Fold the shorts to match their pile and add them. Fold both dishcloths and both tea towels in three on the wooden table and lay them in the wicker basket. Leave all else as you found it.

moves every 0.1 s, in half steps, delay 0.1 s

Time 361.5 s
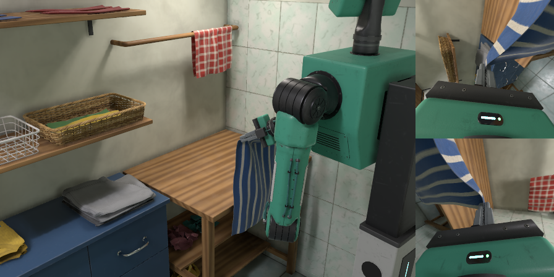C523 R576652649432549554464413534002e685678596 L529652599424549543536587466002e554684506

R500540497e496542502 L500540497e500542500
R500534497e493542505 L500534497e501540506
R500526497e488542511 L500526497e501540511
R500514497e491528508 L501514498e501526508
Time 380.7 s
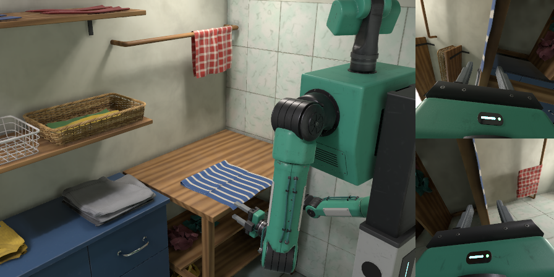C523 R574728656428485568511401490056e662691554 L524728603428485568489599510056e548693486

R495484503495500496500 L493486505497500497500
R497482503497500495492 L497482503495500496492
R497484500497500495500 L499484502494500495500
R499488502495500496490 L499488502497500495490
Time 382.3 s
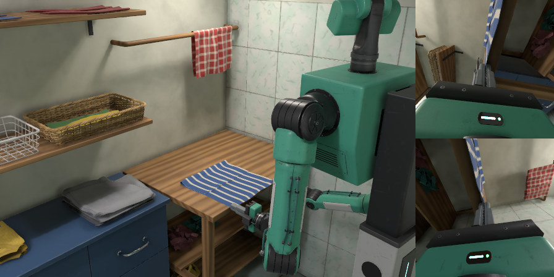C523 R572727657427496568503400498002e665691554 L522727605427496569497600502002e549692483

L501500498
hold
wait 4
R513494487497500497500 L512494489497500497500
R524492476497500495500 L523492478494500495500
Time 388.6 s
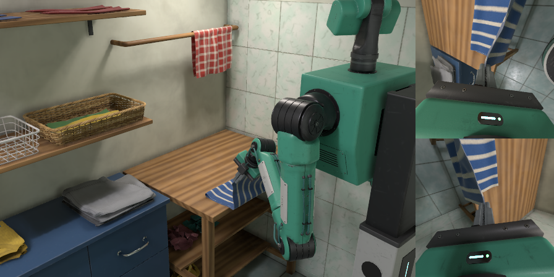C523 R574696655462585537438447558002e667691600 L523696603462585537562553442002e563694506

R476514520484500485500 L479514519485500483500
R479518519485500483500 L479518519485500483500
R478520518485500483500 L479520516484500485500
R478522518485500483500 L479522516485500483500
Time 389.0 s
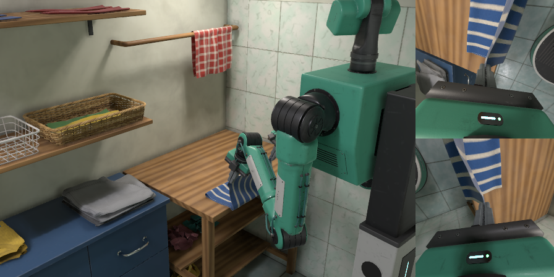C523 R569700660473593526432463564002e656689608 L519699607473593526568537437002e558693517

R478522518485500483500 L481524518485500483500
R481522518484500485500 L481524518485500483500
R481522518484500485500 L482522516485500483500
R481522518487500484500 L482522516486500486500
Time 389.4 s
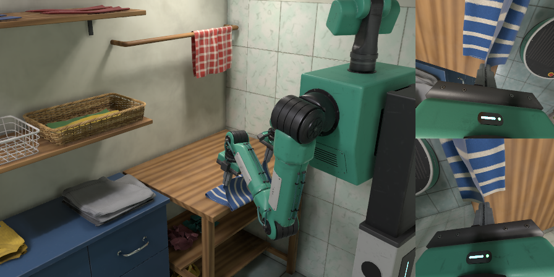C523 R564705664485598514429479567002e645686615 L514705612485598515572521433002e554690527

R482522516489500486500 L482522516487500487500
R480522515487500487500 L480522515489500486500
R480520515487500487500 L483520515489500486500
R482522516489500486500 L483522515487500487500
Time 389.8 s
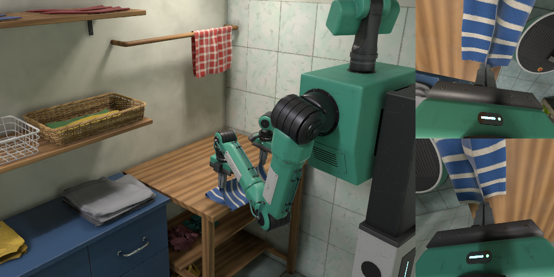C523 R559711668496600504427494569002e636682621 L510710616496600505573506432002e549687536

R483524515489500486500 L483524515487500487500e481482539
R483524515489500488500 L484524513489500488500
R483522515489500488500 L486524514490502487500
R484524513489500488500 L484524513489502486500
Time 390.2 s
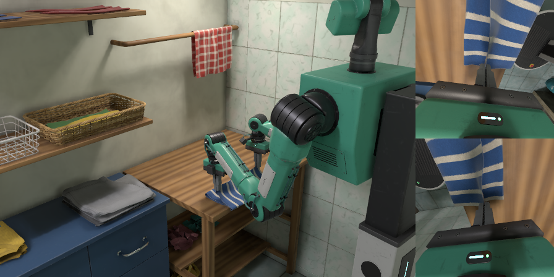C523 R556716672506600495428508568002e627677625 L506716619506600495573492432002e544684543

R484524510489500488500 L486522511489500488500
R491514508493500492500 L492512507
L499502502498500499500
R503496497
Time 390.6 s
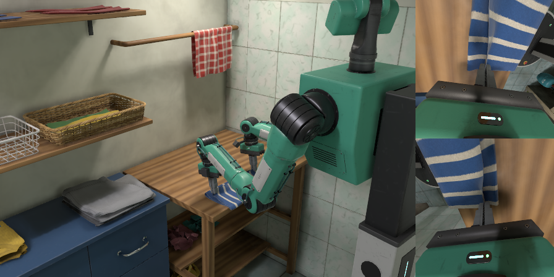C523 R553721675513598488429518568002e622674628 L503721622513599488572483432002e541681548

hold
hold
hold
L500498497
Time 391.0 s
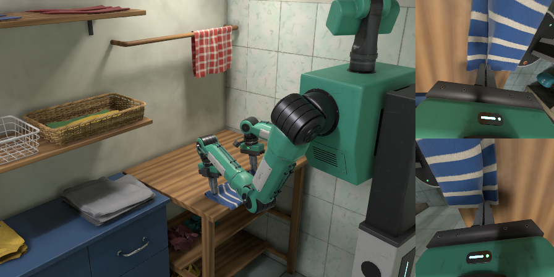C523 R553721675513598488428518568002e622674628 L503720622513598488572483432002e541681548

hold
hold
hold
R501502496497500497500 L501502498498500496500
R501504496494500495510 L501506498495500493510
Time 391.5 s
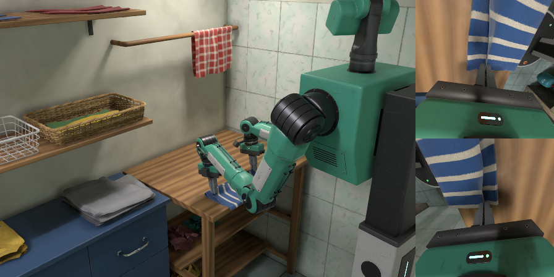C523 R553721675513598488429518568002e621674628 L503720621513598488572482432002e541681548

R500500497497500497508 L501504498495500496508
R500498500
R501496498500500500500 L500496497
R501496498500500500508 L500496497502500501508
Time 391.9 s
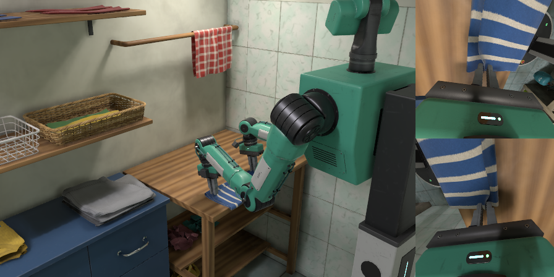C523 R553721674515598486429521567010e621673629 L503721621516598485571479433010e540680549

hold
R500498500 L500498500
hold
hold
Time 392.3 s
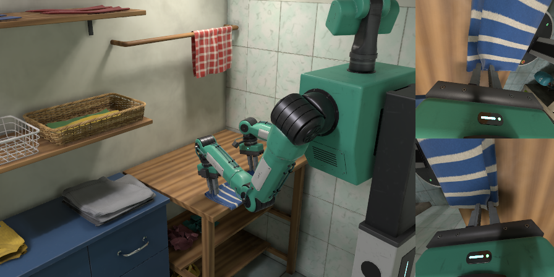C523 R553721675515598486429521567018e620673629 L503721622515598486571479433018e540680549

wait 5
R501496496 L501496498
hold
hold
hold
R497496503 L497496500
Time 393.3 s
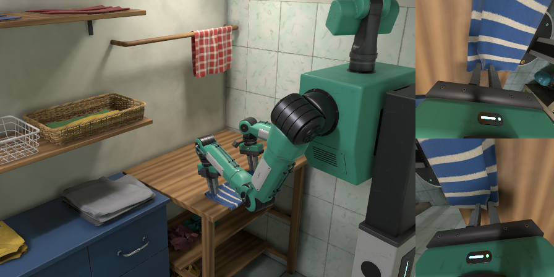C523 R553721674515598486429521567018e621673629 L503721622515598486571479433018e540680549

R494494508 L493494505
R490492510 L488492508
R490490510 L487492510
R486486514503502503500 L484488513502502501500
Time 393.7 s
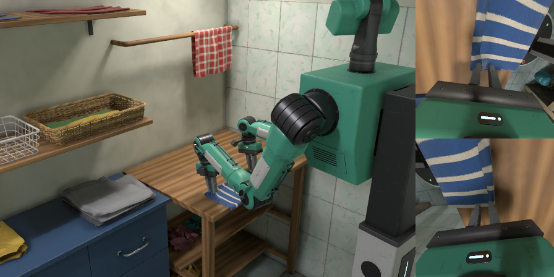C523 R551720677515598486429521567018e618671630 L501720624515598486571479433018e538678551

R482484516506502505503 L482484516505502507503
R483480515505500507500 L483480515507500508500
R488476511507500508500e492496501 L486476511507498508504
R496472505513500513500 L493472505511500512500
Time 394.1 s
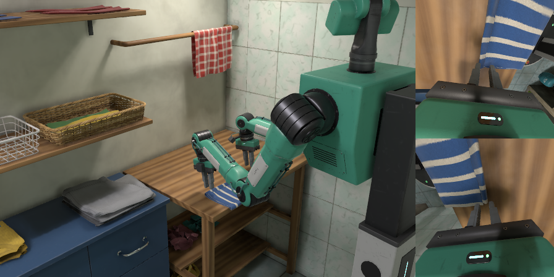C523 R547716680510599490429515568021e616669631 L497716627510599490572485432023e536677552

R502468494517500517506 L501468496517500517504
R509464489519500521500 L509466489519500521500
R511464486519500521503 L511464486519500521503
R514472486518500519500 L513470484518500519500
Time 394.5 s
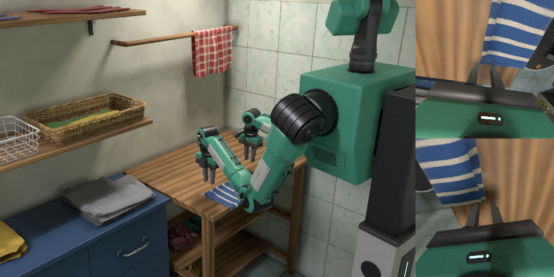C523 R548709679496600504428494569030e625676627 L498709626496600504572505431030e540682545

R515480484518500519503 L514480483518500519503
R518490481519500521500 L518490481519500521500e536526449
R523496478521500522503 L520496478522500523503e542528441
R529498474522500523500 L526500475522500523500e540528432
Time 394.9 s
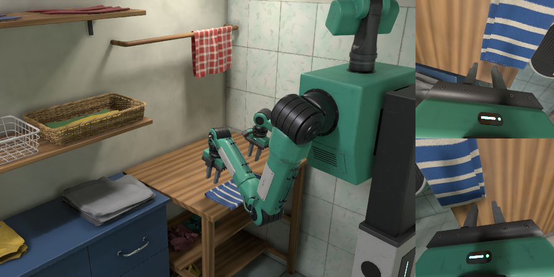C523 R552706675481596519430473567036e638683619 L502706622480596519570527433036e548688533

R531498471522500523503 L530500470522498523503
R532500470522500523500 L531500468521498525500
R532500467521500525503 L532500467520500524503
R535500466520500524500e576518438 L535500466521500522500
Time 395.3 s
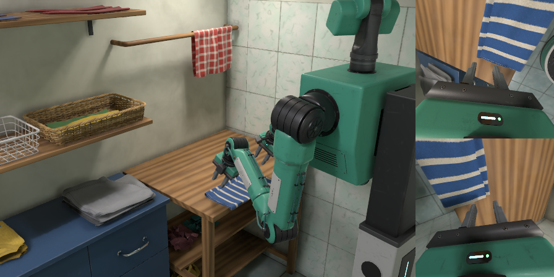C523 R559706668464587534437450560042e655690608 L509706615464587534563550440042e556693515

R535498466521500522503 L534500468522500523503
R531498468522500523500 L531500468522500523500
R527500473522500523504 L527500470522500523504
R526502477522500523500 L524502476522500523500
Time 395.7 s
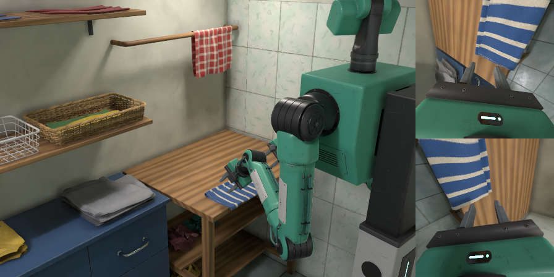C523 R566706662450572548448431550049e672691594 L516706609450572548553569450049e564694496

R523506478521502522504 L522506479520500524504
R522510479521502522500 L520510478520500524500
R521512481522500523503 L519514477521498522503
R519516482522500523500 L519518479521500522500
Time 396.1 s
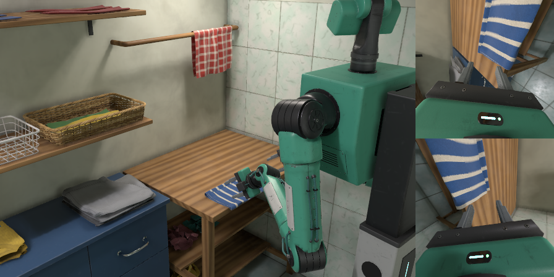C523 R571708657439554558461416537056e684690580 L521708604439554558539584463056e570692482

R518520481521500522504 L518520481522500523504
R517522483521500522500 L517522483522500523500
R515520484522500523500 L515522484521500522500
R515522484522500523500 L515524484520500524500
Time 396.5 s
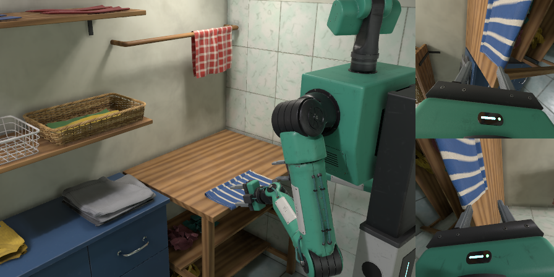C523 R574713654432533565476406523060e687688564 L524713601432533565524594478060e577689474

R517524483521500522503 L517524483520500524503
R515526484521500522500 L515526484521500522500
R514526486521500522500 L513526487521500522500
R509526489521500522500 L509526489521500522500
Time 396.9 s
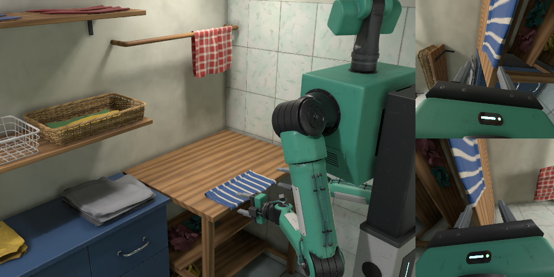C523 R578719651428511568492401507063e678687548 L528719597428511569508599492063e572689471

R506526492521500522500 L505526494521500522500
R503526497519502521500 L501524498521500519500
R499524502516502518500 L499524502517500517500
R493524505513500516500 L495524506513500516500
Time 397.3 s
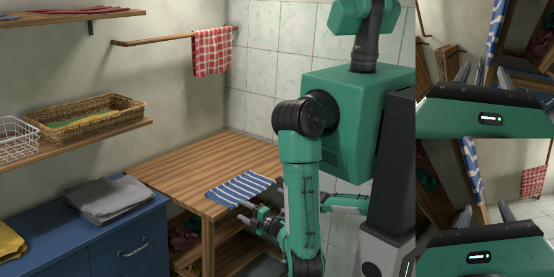C523 R578725650428490569507401493063e666688545 L528725597428490569493599507063e562691476

R494522508513500513500 L494522508511500514500
R496512505508500509500 L495512503
L499502502503500503500
L501498498
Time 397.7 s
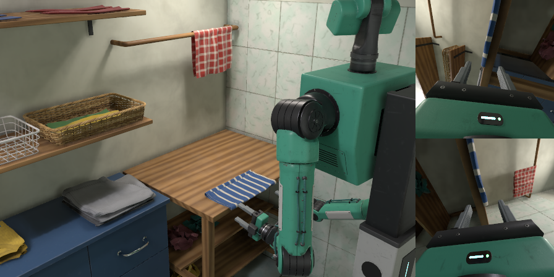C523 R577728651429481568514402487063e661690549 L527728598429481568486598513063e558692481

R501498498
hold
hold
R500500500 L500500500
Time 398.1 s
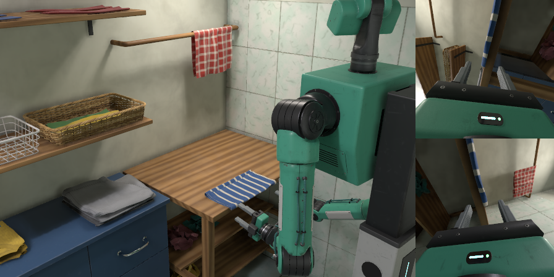C523 R577728651429481568514402487063e661690549 L527728598429481568486598513063e558692481

R500500500
hold
hold
R492496507500500497500 L492496509498500499500
R483494512498500496496 L486494517497498497496
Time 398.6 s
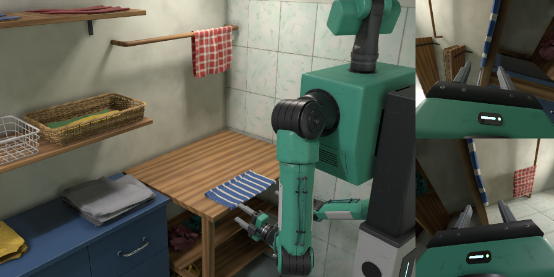C523 R577729651429481568514402487063e661690550 L527729598429481568486598513063e558692482

R482492513497500497500 L485492519497498495500
R486492511497500497497 L489494517497500495497
R488492508498500496500 L492492514497500497500
R491490505498500496493 L492490509497500497493
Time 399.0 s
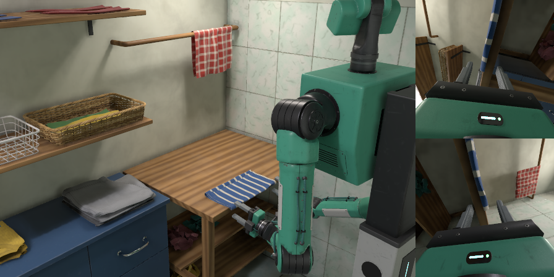C523 R573727654429485568511401489056e659691551 L524728603428485568489599510056e558693484

R495490503495500496500 L493490505497500495500
R497490503495500496493 L496490502497500495493
R499490502495500496500 L499490502495500496500
R497490500495500496492 L499492502495500496492
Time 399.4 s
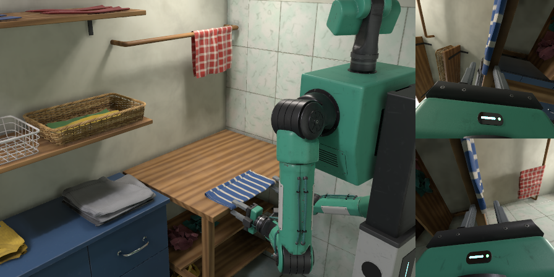C523 R572726655428489569508401492042e661690551 L522726604428489568492599507042e559693483

R497494500497500495500 L499494502497500495500
R499496502498500496492 L499496502498500496492
R500498500497500497500 L500496500497500497500
R500498500497500497493 L498498499497500497493
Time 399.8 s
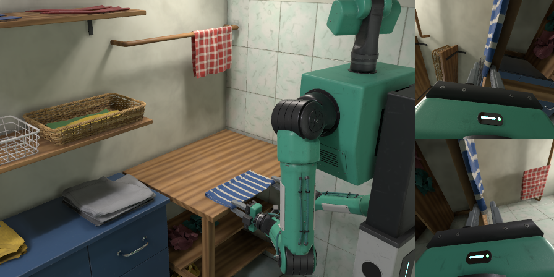C523 R571725656428493569505400495026e662690551 L522725605427493568495600505026e561692482

R500498500497498497500 L498500499497500497500
R500502500497500497493 L500502500498500499493e510500500
R501504498 L501504498498500499500
R501504498498500499495 L501504498498500499495
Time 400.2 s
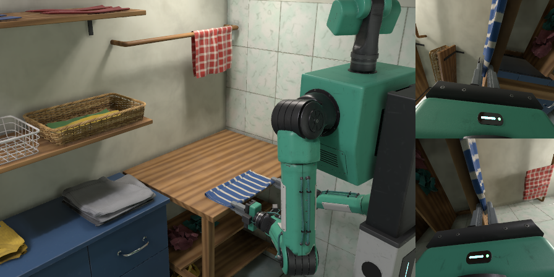C523 R571725656428496569503400497012e663690551 L522725605427496568497600503012e562692482

R501504498 L501504498
R500504500500500500495 L500504500500500500495
R500504500 L500504500
R501504498 L501504498
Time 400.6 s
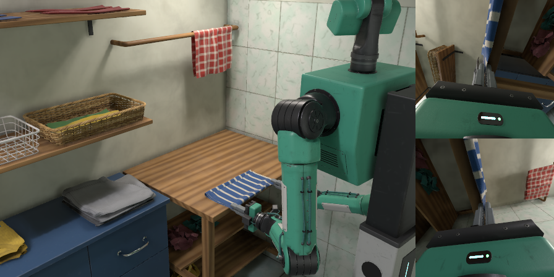C523 R571726656428497569502400498004e662691552 L522726605427497568498600502004e562692482

hold
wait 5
R501498498
hold
hold
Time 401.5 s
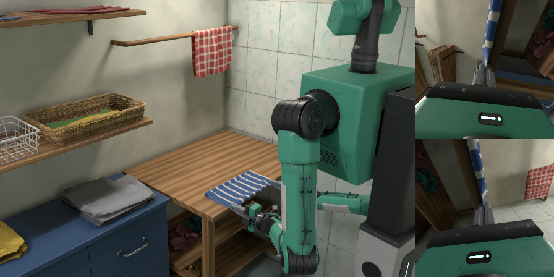C523 R571727656428497569503400498004e662691552 L522726605427496568497600503004e562692482

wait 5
R501488498 L501496498
R501480498500500497500 L501488498498500496500
R501474498 L501478498498500496500
R501470498 L501472498
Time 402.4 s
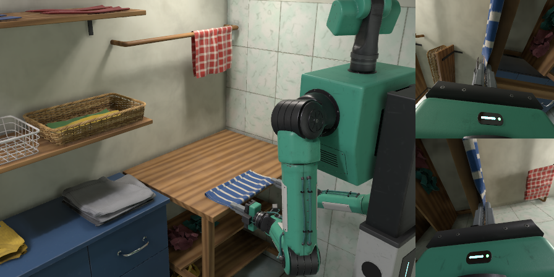C523 R571724656428498569501400498004e664690551 L522724605427498568499600501004e563692481

R497466500498498499500 L499468502497502497500
R493462505497498497500 L493464505
R490456510497500497500 L491456508497500497500
R488452511497500497500 L488452511
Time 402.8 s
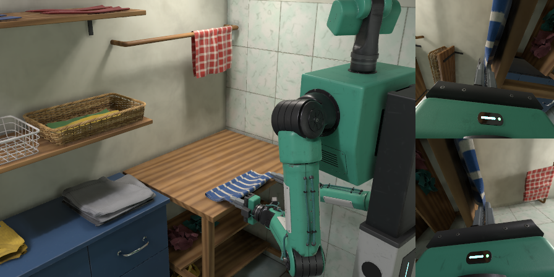C523 R569716657427500568500400500004e668690553 L520716606428501569501600499004e566692479

R490448510498500496500 L488450508498500496500
R492448507498500496500 L492450504498500496500
R496448502 L497448500497500497500
R501450498498500499500 L500448500
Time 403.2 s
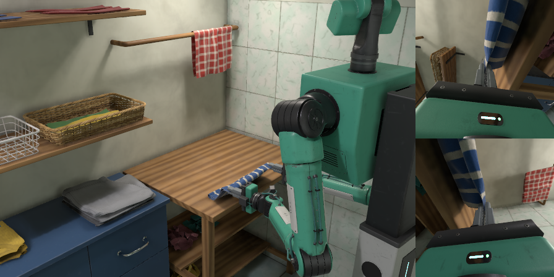C523 R567705659427503569497400502004e673691557 L518706608428505569504600497004e572691479

R503450497 L501450498e536494503
R503450497498500499500 L503450497498498499500e537494505
R503448497 L504448495e532494502
R504446495498500499500 L504446495498500499500
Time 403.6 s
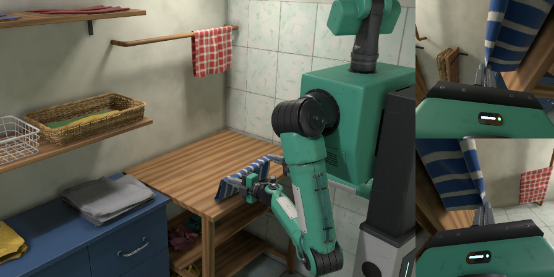C523 R568694659427505569496400503004e678690561 L519694608427506568504600496004e579690480

R505446494 L505446494
R506448492498500499500 L506450492500500497500
R504466495 L505470494
L503488497
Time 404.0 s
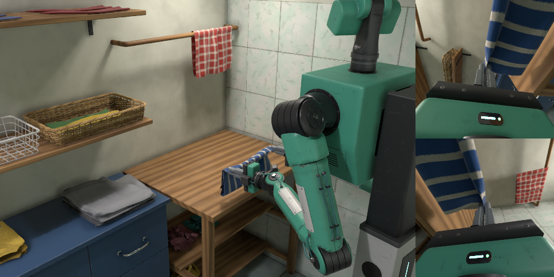C523 R569684658428507569495400505004e682690565 L520685607428508569506600495004e584688480

hold
L500500497
hold
R503496497e498498496 L500496497
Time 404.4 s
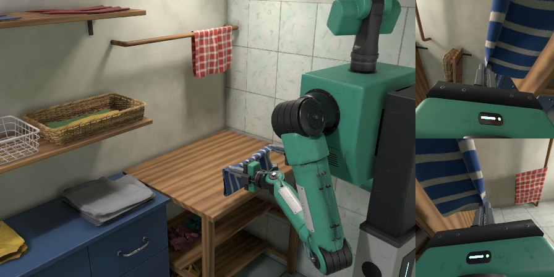C523 R569684658427507569495400505004e682690565 L520685607428508569506600495004e584688480

R503490497e498492496 L501488498e500490500
R500478497e498480499 L501478498e500480500
R500466497e498468499 L501468498e500468500
R501456498e500460500 L500458497e501460498
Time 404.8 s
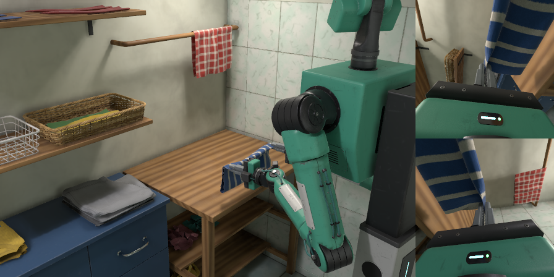C523 R569680658427507569495400505004e682686565 L520680607428508569506600495004e584684480

R501448498e502458504 L500450497e503458500
R501446498e502458507 L501448496e502458501
R500454497e500460503 L501454498e500458500
R500460497e498458499 L501458498e500458500
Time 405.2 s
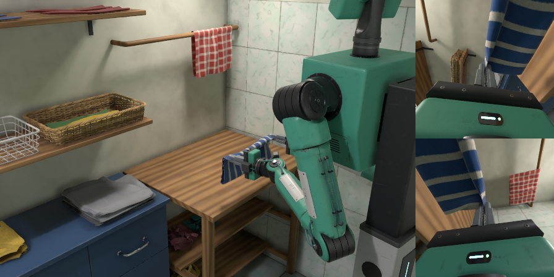C523 R569669658427507569495400505004e682677566 L520670607428508569506600495004e584675480

R501460498e500458497 L500458497e500458500
R501458498e500458500 L500456497e500458500
R500456497e500458500 L500456497e500458500
R500456497e500458500 L501456498e500458500
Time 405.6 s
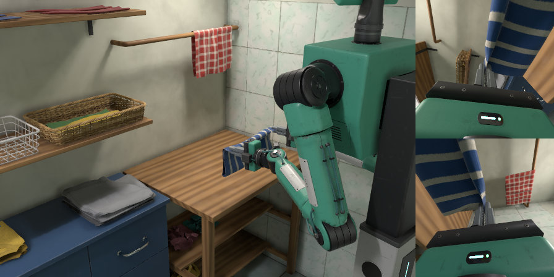C523 R569660658427507569495400505004e682667566 L520660607428508569506600495004e584666481

R501456498e500458500 L503456497e500458500
R503456497e500458500 L501458496e500458500
R503458497e501458498 L500458497e500458500
R500458497e500458500 L500458497e500458500
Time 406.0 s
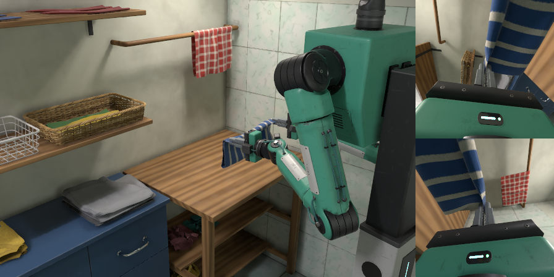C523 R569650658427507569495400505004e682658565 L520651607428508569506600495004e584657480

R500456497e498458499 L501456498e500458500
R500456497e498458499 L501458498e500458500
R501456498e500458500 L500456497e500458500
R501460498e500458500 L500458497e500458500
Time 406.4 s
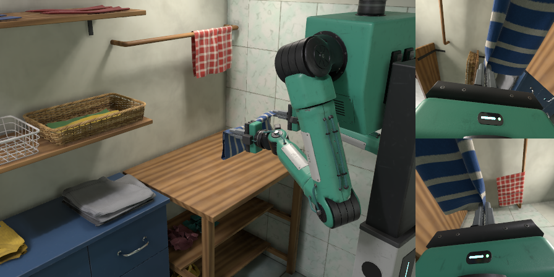C523 R569641658427507569495400505004e682649565 L520642607428508569506600495004e584647480

R501468498e499458494 L501468498e498458499
R501478496e498470493 L503480497e498470499
Re500488497 L501492496e500488497
hold
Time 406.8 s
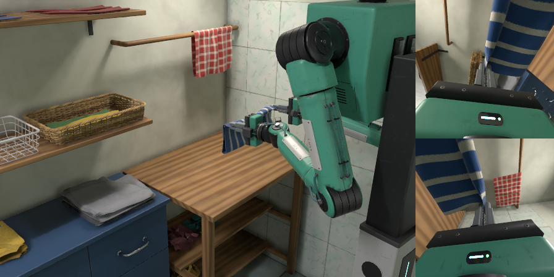C523 R569637658428507569495400505004e682642564 L520638607428508569506600495004e584641480

R501496498
hold
hold
hold
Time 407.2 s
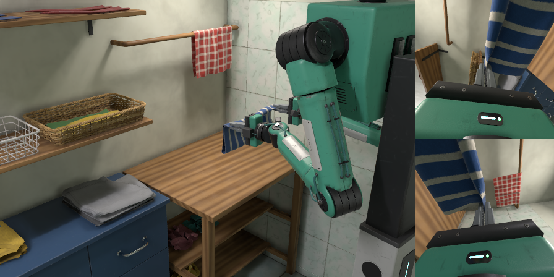C523 R569637658427507569495400505004e682642565 L520637607428508569506600495004e584641480

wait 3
B500502500
B501508500
B503516500
B505524500
